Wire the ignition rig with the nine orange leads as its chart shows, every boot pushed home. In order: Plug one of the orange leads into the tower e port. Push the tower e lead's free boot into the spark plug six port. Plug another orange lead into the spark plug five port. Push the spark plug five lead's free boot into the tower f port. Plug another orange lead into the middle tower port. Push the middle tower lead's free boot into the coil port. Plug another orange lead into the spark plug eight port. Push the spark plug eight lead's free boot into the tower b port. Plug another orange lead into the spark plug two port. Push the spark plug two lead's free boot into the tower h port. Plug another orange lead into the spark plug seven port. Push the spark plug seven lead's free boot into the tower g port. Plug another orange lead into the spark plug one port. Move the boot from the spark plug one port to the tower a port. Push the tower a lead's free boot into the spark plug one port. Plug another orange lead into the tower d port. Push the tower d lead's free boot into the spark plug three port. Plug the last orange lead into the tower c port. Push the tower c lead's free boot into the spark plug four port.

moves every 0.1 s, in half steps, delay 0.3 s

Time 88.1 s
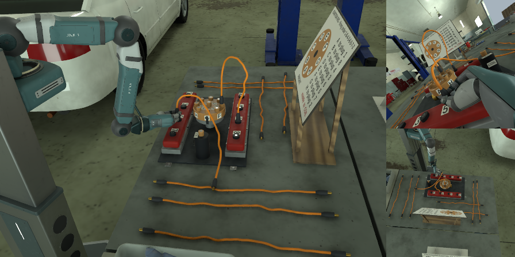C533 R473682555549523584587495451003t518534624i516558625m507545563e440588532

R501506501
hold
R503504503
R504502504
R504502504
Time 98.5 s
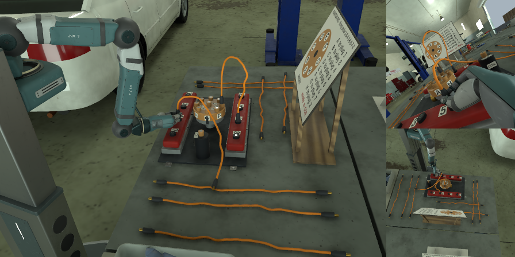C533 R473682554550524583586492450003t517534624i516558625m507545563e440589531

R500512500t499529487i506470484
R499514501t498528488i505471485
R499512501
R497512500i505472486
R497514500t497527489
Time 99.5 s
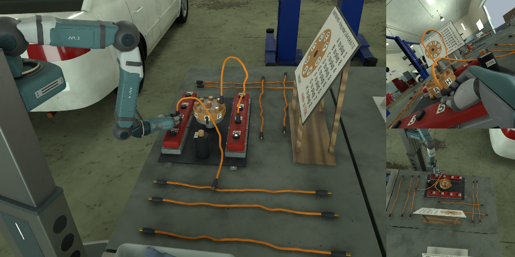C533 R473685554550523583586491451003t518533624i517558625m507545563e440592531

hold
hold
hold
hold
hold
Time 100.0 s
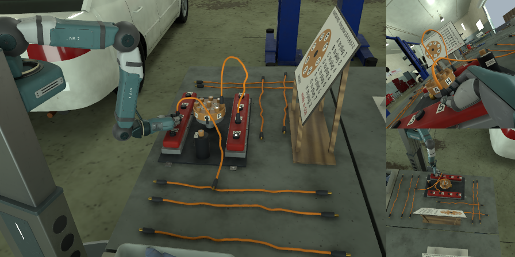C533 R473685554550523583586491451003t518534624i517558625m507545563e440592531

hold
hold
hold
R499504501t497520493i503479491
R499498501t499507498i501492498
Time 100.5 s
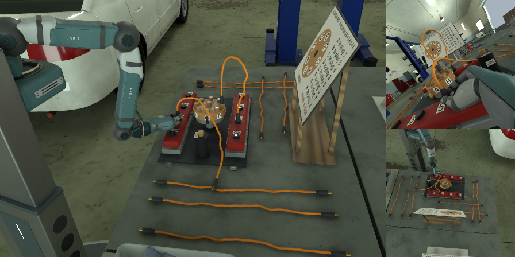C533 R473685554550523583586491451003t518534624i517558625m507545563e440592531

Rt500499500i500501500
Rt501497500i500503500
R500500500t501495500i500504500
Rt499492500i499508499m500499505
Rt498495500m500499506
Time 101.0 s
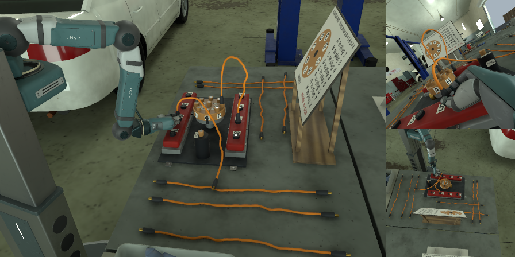C533 R473685554550524583587492451006t518532624i516561626m507545563e440591531

Ri499504500m499500506
Rt498500500m499500506
Rm499500506
Rm500499504
Rm500500502
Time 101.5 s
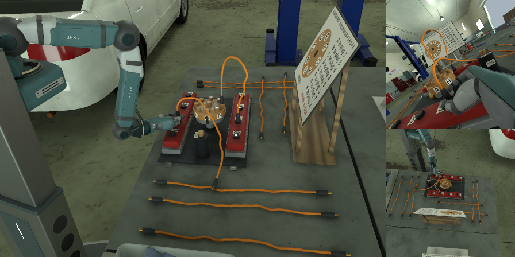C533 R473685554550524583587492451016t516526624i515568625m506544569e440591531

Rm500500501
R499500501
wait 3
R494492492t500499500i500501500
R486484482499502501500
R478478467496504502500
R474476455492508503500
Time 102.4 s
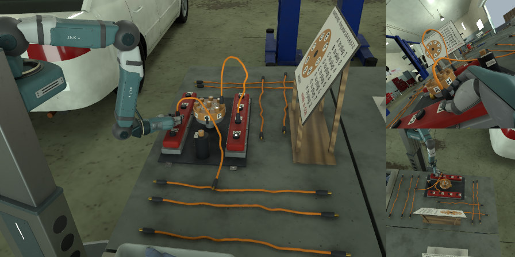C533 R473684554550524583587492451015t515526624i516568626m506543574e440591531

R468478437482510508500
R469482421471512514500
R481474408457512518500
R496460402446510521500
R508438405443506519500
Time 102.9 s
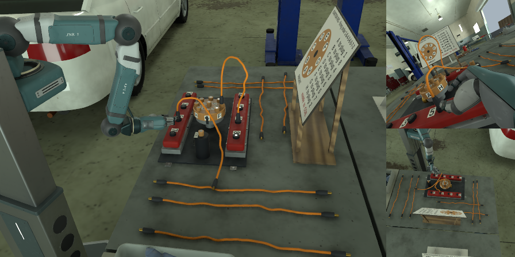C533 R466679540554538575583490445016t515525624i516569626m506543574e444582524

R515426409443502516500
R513430404444500514500
R506444395447500517500
R498458388450502520500
R495468386456502522500
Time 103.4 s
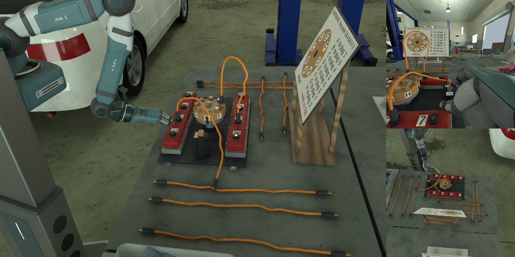C533 R466667517549573547583478449016t515525624i516569626m506543574e445557508

R494472390462500525500
R496472400467500527500
R500472414474498525500
R503472428480498522500
R505474443485498519500
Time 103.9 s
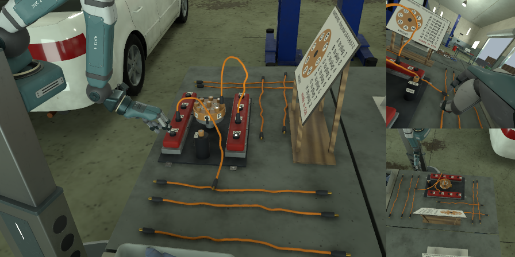C533 R465658488533593514587475458016t515525624i516569626m506543574e434531489

R505478459491498516500
R503488476495498509500
hold
hold
hold
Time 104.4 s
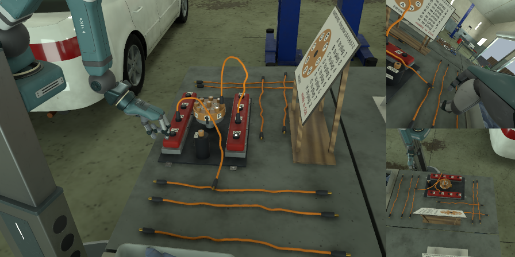C533 R465652472516599501592486463016t515525624i516569626m506543574e421517482

hold
B507500500
B518500500
R502500504 B532500500
B544500499
B554500499
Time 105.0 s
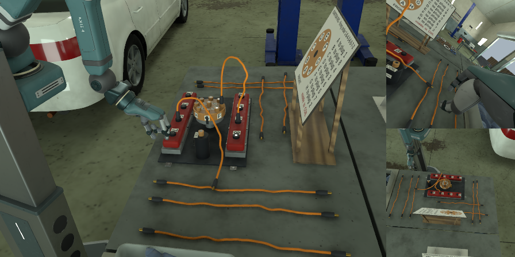C533 R466652473516599501592486463016t515525624i516569626m506543574e422517484

B560500499
B565500500
B567500500
B565500500
B560500500
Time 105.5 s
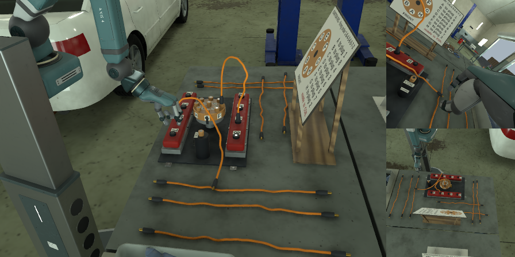C533 R477652497516599501592486464016t515525624i516569626m506543574e434517509

B553500501
B543500501
B531500501
B518500500
hold
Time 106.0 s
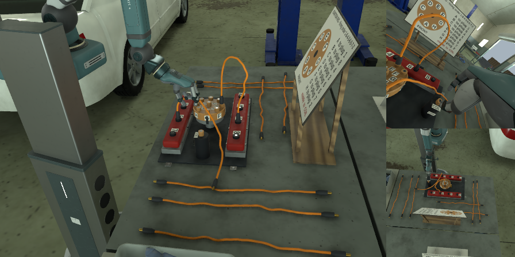C533 R490652525516599501592486464016t515525624i516569626m506543574e446517536

hold
hold
hold
hold
hold
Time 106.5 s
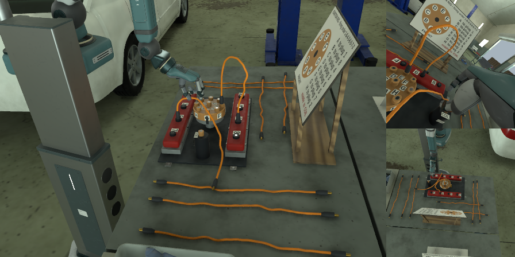C533 R493652531516599501592486463016t515525624i516569626m506543574e448517540

hold
R502506489497500500500
R507514474493500499500
R510524456489500501500
R512532441486498501500
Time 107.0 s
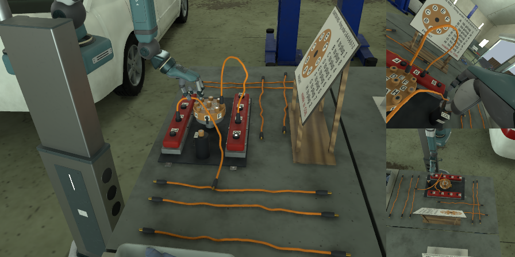C533 R493652531516599501592486464016t515525624i516569626m506543574e448517540

R516542423480498501500
R518550408475496501500
R520558397470496503500
R521566390469494504500
R521570387468492506500
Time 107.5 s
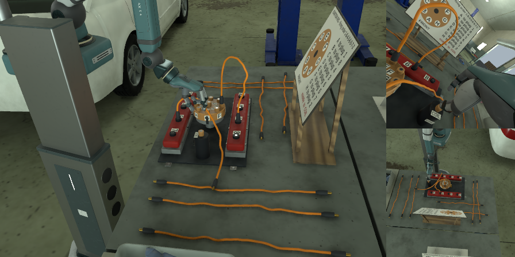C533 R496659519515598490593482466016t515525624i516569626m506543574e452524533

R521570390466490507500
R520564394469492507500
R519554404475496504500
R517546418482498502500
R514540437487500502500
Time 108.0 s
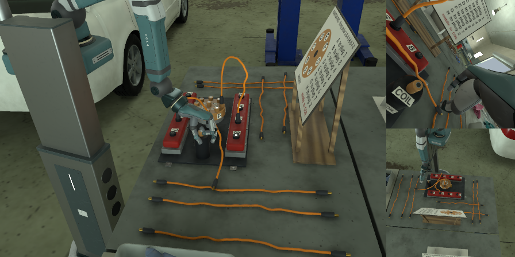C533 R502677488512592463596480479016t515525624i516569626m506543574e457548515

R508534461493500502500
R505528480496500502500
R501516493
R500506497
hold
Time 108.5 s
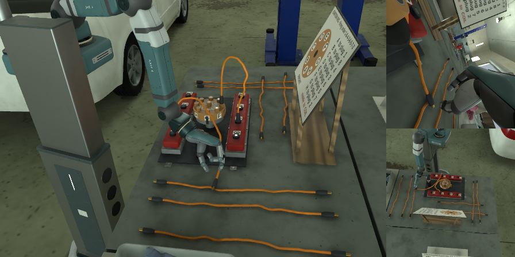C533 R505688471510587452596480483016t515525624i516569626m506543574e457561508

hold
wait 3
R500512500503502500500
R500526500
R499538499503502500500
R499544499503502500500
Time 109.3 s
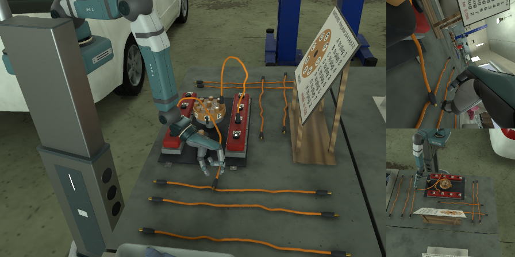C533 R505690470509587452596480483016t515525624i516569626m506543574e457562508

R499538499
R500526500
R500514500
hold
hold
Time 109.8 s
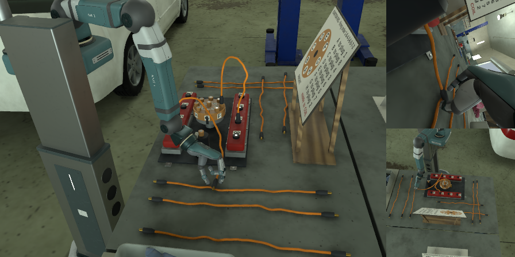C533 R505700470508588454596481481016t515525624i516569626m506543574e457571507

hold
hold
Rt500503500i499496500
Rt500505500i499494500
Ri500494500
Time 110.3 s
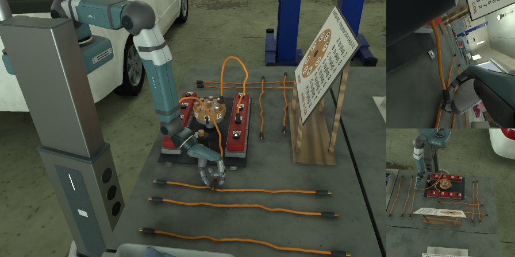C533 R505701470508588454596481481016t515525624i516569626m506543574e457572507

Rt500505500i500493500
Rt500504500i501493500
Rt500504500i501493500
Rt500499500
Rt501509497i502489496m500500499
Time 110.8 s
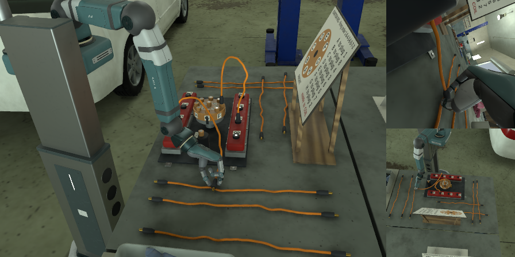C533 R505701470508588454596481481006t515531624i515561626m506543574e457572507

Rt502522492i504477490m500500497
Rt504534485i506469483
Rm500500497
Rt505533485m500500497
Ri506470484m500500497
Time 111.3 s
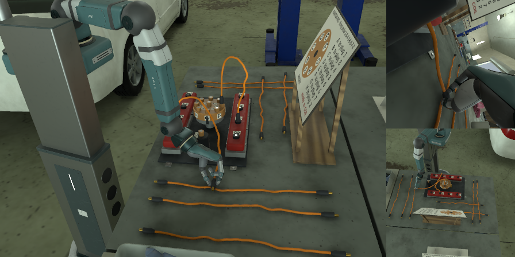C533 R505701470508588454596481481003t515532624i516557625m506543572e457572507

Rm500500497
hold
Rm500500497
hold
R500500500
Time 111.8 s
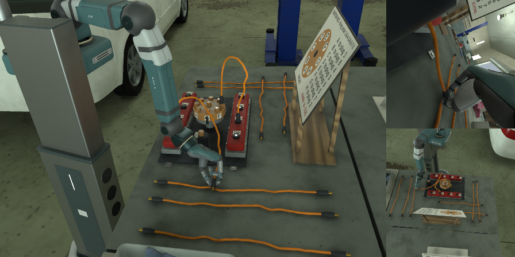C533 R505701470508588454596481481003t515532624i516557625m506544567e457572507

R500502500m500500497
hold
Rt504533486i506468483m500501498
hold
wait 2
Rt505533485i506467482m500500499
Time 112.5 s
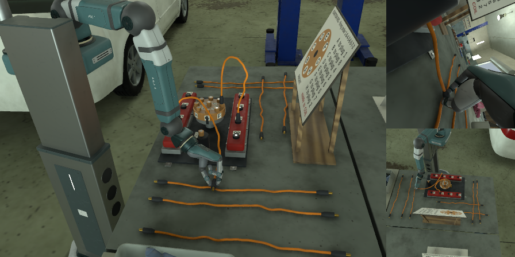C533 R505701470509588454596481481003t515533624i516557625m506544563e457572507

R500502500
hold
hold
R499488501
R494474500
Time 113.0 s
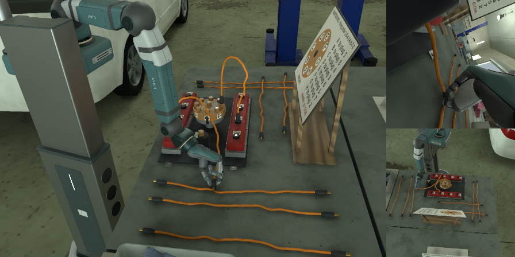C533 R505701470509588454596481481003t514533624i516557626m506545563e457572507

R486458501499502499500
R474452508498504493500
R475446531505508483500
R483444558513512471500
R510446579523514462500
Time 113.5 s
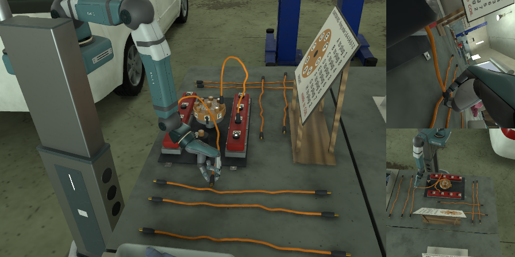C533 R502694471510588453595478480003t514533624i516557626m506545562e456565507

R536450592532512456500
R551454599540510455500
R555458603544508457500
R548462608550508459500
R536464613555506460500
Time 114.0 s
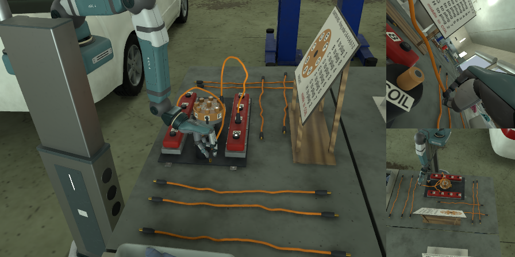C533 R507680491535589471581456462003t514533624i516557626m506545562e461557516

R513470617559506464500
R489476620561506468500
R469480618561506474500
R461480613560504478500
R474476603556500483500
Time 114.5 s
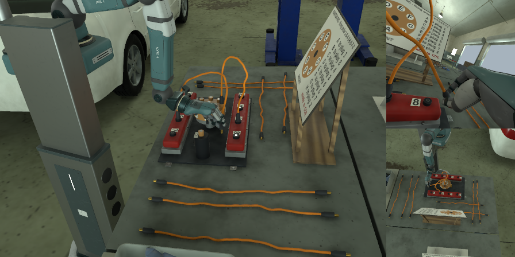C533 R514671521562578509563457435003t514533624i516557626m506545562e467556530

R495474592547498486500
R511484574539498489500
R517496559532498491500
R515510537521498495500
R508518521
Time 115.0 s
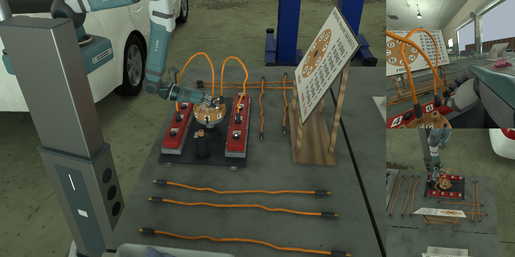C533 R510665545572558538557481420003t514533624i516557626m506545562e470556541

R502516507
hold
R500500500500500500500
hold
R500500500
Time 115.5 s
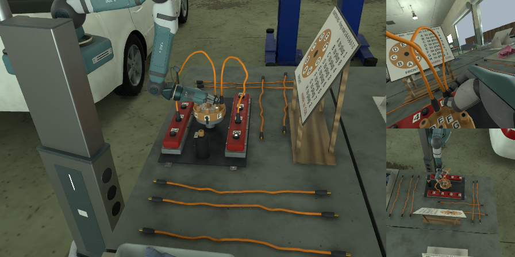C533 R512667551573551545558489419003t514533624i516557626m506545562e472559547

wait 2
R501500499507502507500
R503502497513506512500
R503500497518506516500
R500502497517506518500
R503500497517508518500
R503502497515508516500
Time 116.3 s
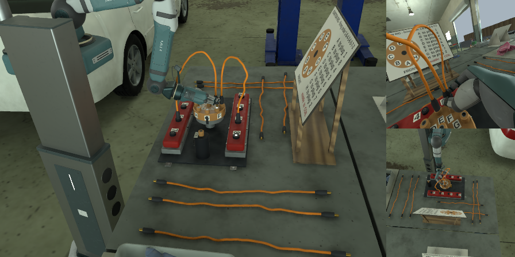C533 R513667551572552547556497417003t514533624i516557626m506545562e471556547

R501502499509504511500
hold
R500504500
R501506499
R500506500
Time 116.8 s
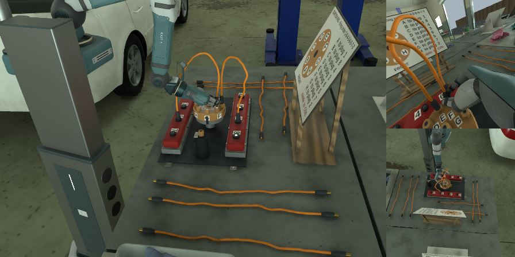C533 R513668551568555549551514415003t513533624i516557626m506545562e470550548

R499504499
R500506500
R500508500
R500510500t504533485
R500512500
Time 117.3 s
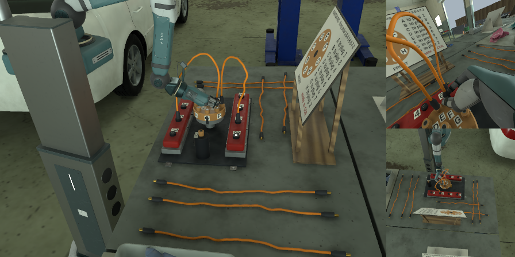C533 R513669551567555549551514415003t514533624i516557626m506545562e470551547

hold
hold
R499510501500500503500
hold
Rt501533485
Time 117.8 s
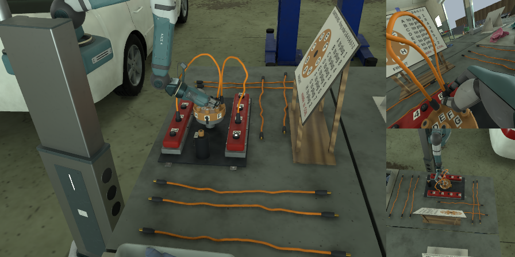C533 R513669551568554549551513415003t515533624i516557625m506545562e470552547

hold
hold
R499506501
R499502501
R500500500
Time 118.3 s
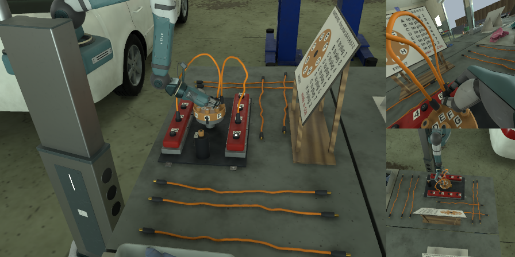C533 R513669551568555549551514415003t515533624i516557625m506545562e470552547

R500496500
R500492500
R500490500
hold
Rt510532486i506467482
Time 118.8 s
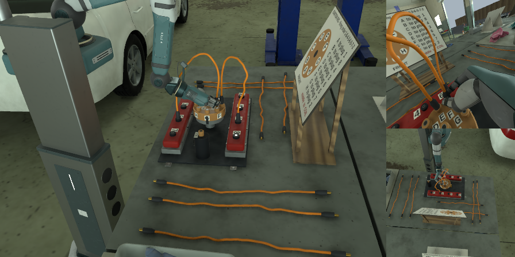C533 R513669551567555549551514415003t512533624i516557626m506545562e470550548

hold
hold
Rt514532486
hold
hold
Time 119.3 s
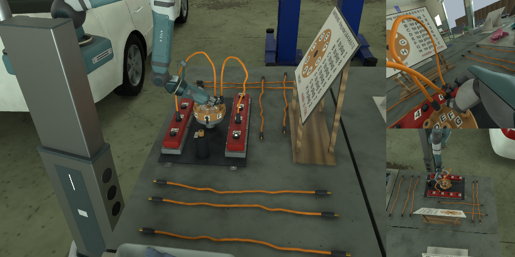C533 R513667551567555549551514415001t506534623i517556625m506545562e469549548

R499498501506504505500
R497498503512506511500t515533486
R497498503515508513500
R497500503515508513500
R499502501510506509500
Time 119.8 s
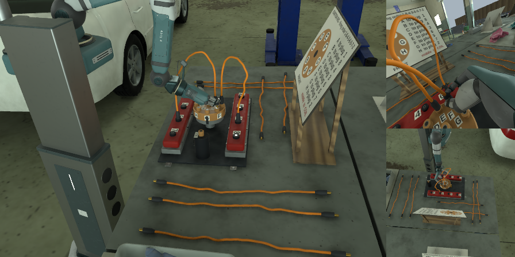C533 R513667551567555550549518415001t507534623i517556625m506545562e469547548

R499504501
R500504500t513534485i505469483
R500506500
R499506499
R499504499
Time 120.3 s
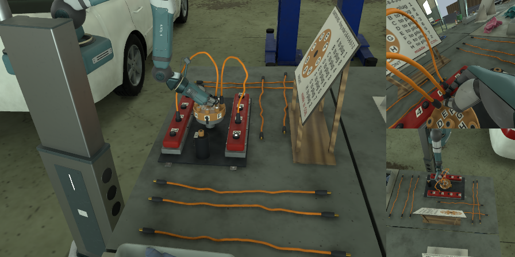C533 R512668552565556552543529415003t511533624i517556625m506545562e468544548

R500504500
R500506500
R500506500t503535484
R500504500
hold
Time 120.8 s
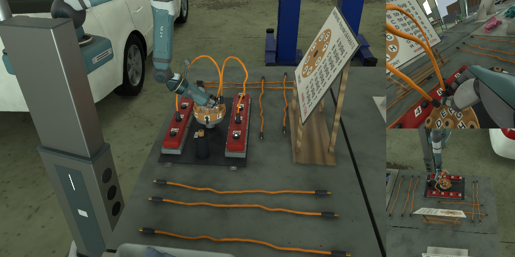C533 R512669551565556552543529415004t518532625i516556625m506545562e468546548

hold
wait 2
R501500496t501533485i506470484
R501502493
R501504496t500532486i505471485
R499506499500500500500t501531487i506471486
